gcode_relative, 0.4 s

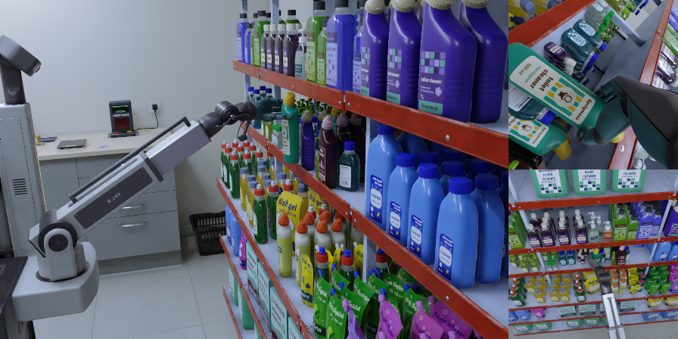R 844 115 528, 93 -37 -6, 37 93 -1, 62, tips 16 8 123, 22 86 123, 5 83 123, -12 82 119, -28 81 107. Base. Camera 328 -1575 832, 21 94 -27, 97 -23 -4

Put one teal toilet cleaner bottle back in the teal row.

G91 G1 X28.4 Y-65.0 Z-0.5 A0.0 B0.0 C-0.7 S46.5
